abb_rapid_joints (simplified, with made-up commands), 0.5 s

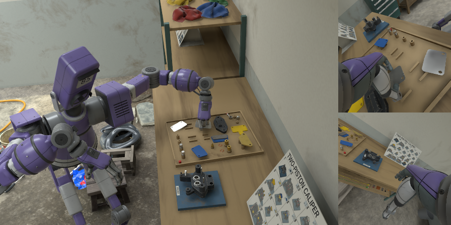R joints 130 42 -65 111 -88 82 -156, 481 -55 1089, 0 1 -100, 67 74 1, 96, tips 15 -12 123, 21 106 124, 4 106 125, -13 107 122. L joints -48 58 80 86 110 -84 -78, 192 603 852, -18 11 -98, -73 66 21, 28, tips 16 -18 107, 16 -77 108, 7 -44 67, -10 -41 59. Torso joints 343. Base. Camera 1479 -371 2014, -71 43 -55, 56 83 -7
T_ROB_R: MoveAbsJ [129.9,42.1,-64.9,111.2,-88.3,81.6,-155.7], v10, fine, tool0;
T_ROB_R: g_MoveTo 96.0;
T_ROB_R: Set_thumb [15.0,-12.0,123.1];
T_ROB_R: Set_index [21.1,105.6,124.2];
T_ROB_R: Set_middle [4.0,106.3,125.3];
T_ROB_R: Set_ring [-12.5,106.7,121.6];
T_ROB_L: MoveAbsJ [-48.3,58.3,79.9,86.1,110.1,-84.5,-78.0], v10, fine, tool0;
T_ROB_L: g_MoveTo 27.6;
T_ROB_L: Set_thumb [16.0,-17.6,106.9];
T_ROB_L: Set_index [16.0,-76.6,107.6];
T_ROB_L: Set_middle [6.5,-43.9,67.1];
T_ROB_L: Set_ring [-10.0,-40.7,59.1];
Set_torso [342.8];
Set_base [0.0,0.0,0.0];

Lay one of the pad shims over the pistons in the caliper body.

T_ROB_R: MoveAbsJ [129.6,42.2,-65.0,111.3,-88.4,81.4,-155.7], v10, fine, tool0;
T_ROB_L: MoveAbsJ [-44.5,57.9,79.5,86.1,107.8,-87.1,-77.0], v40, fine, tool0;
T_ROB_L: g_MoveTo 12.8;
T_ROB_L: Set_thumb [15.9,-20.8,105.9];
T_ROB_L: Set_index [16.1,-72.4,106.4];
T_ROB_L: Set_middle [6.5,-43.8,65.3];
T_ROB_L: Set_ring [-10.0,-41.5,58.5];
Set_torso [344.6];
Set_base [0.0,-0.1,0.0];
